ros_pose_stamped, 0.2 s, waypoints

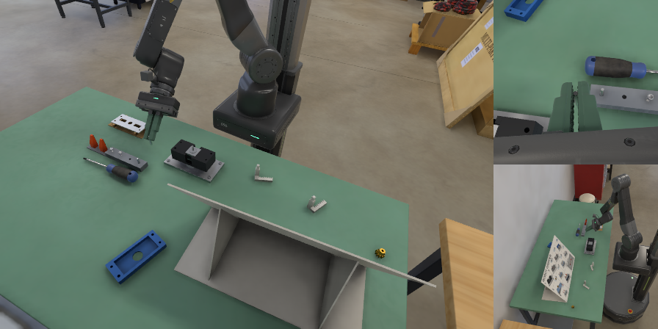R 443 -161 107, 76 19 -62, 25 -97 0, 4. Base. Camera 852 330 612, -64 -28 -71, -46 88 7
pose: {position: {x: 0.4429, y: -0.1610, z: 0.1071}, orientation: {x: -0.892, y: -0.112, z: -0.434, w: 0.054}}
gripper: {position: 0.0044}
base: {forward: 0.0000, left: 0.0000, turn_left: 0.000}

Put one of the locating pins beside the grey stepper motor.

pose: {position: {x: 0.4244, y: -0.1256, z: 0.1071}, orientation: {x: -0.892, y: -0.116, z: -0.434, w: 0.058}}
gripper: {position: 0.0002}
base: {forward: 0.0001, left: -0.0008, turn_left: 0.001}
